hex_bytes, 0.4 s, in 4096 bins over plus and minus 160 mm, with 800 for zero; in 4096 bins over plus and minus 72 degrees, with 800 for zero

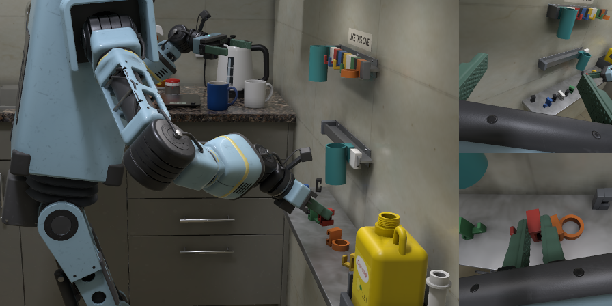R 219 501 1405, 76 58 29, 36 0 -93, 14. L 23 202 1989, 81 7 -59, -59 9 -80, 110. Base. Camera 572, 0 25 97, 100 -2 0

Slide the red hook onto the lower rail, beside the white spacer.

736B086F296C7F970BFFF800800800800800800000800800800
